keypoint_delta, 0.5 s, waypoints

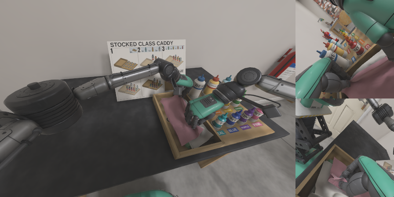R 194 343 210, 0 100 0, -97 0 -24, 0, tips 15 35 124, 20 49 125, 4 47 125, -13 47 122, -28 49 110. L 189 336 386, 13 97 22, -97 17 -20, 0, tips 15 -39 126, 23 -52 126, 4 -51 126, -12 -47 122, -28 -49 109. Base. Head -9 31. Camera 401, 2 69 72, 100 -3 0

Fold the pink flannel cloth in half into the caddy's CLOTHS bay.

R503501500500499503500499503t501518494i499491497m500496498r500500500l500500500 L503502501501499501501499501t502476491i498512496m501507497r500499500l500501500 B500500500
